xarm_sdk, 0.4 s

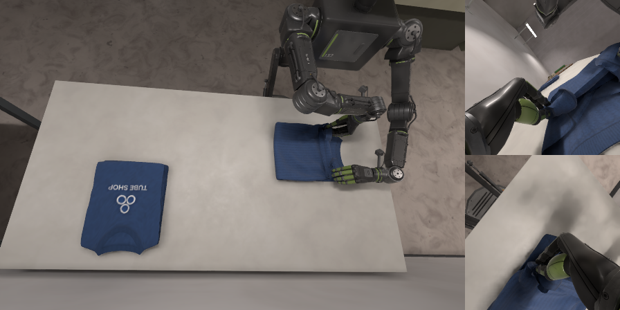R 322 42 860, 1 -69 -72, 0 72 -69, 0, tips 11 35 125, 20 48 125, 4 51 125, -13 48 122, -28 49 109. L 544 43 857, 1 -72 -69, 0 69 -72, 2, tips 15 -35 126, 25 -51 126, 4 -53 127, -13 -48 122, -28 -49 109. Base. Camera 773 -495 1740, -31 9 -95, -2 99 10
right.set_servo_cartesian([321.7, 41.6, 859.5, -136.2, 0.2, -179.6])
right.set_gripper_position(0)
right.move_thumb(11.3, 35.1, 125.2)
right.move_index(20.0, 47.9, 124.8)
right.move_middle(4.1, 50.6, 125.1)
right.move_ring(-12.7, 47.5, 121.6)
right.move_little(-28.0, 48.9, 109.4)
left.set_servo_cartesian([543.9, 42.7, 857.1, -134.0, 0.1, -179.7])
left.set_gripper_position(21)
left.move_thumb(14.9, -34.6, 125.7)
left.move_index(24.7, -50.9, 125.9)
left.move_middle(3.6, -53.0, 126.9)
left.move_ring(-12.8, -47.5, 122.0)
left.move_little(-27.6, -48.8, 109.3)
base.move(0.0, 0.0, 0.0)

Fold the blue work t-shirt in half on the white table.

right.set_servo_cartesian([321.4, 44.9, 860.9, -139.3, 0.3, -179.7])
right.set_gripper_position(713)
right.move_thumb(14.8, -4.3, 123.6)
right.move_index(21.0, 95.1, 125.6)
right.move_middle(3.6, 92.9, 126.3)
right.move_ring(-13.9, 96.3, 121.8)
right.move_little(-29.9, 94.2, 107.9)
left.set_servo_cartesian([544.9, 45.6, 858.2, -136.9, 0.4, -179.7])
left.set_gripper_position(719)
left.move_thumb(15.5, 5.5, 124.4)
left.move_index(21.4, -93.4, 126.1)
left.move_middle(4.4, -92.9, 126.1)
left.move_ring(-13.1, -92.2, 123.3)
left.move_little(-29.8, -94.4, 107.9)
base.move(0.0, 0.3, 0.0)
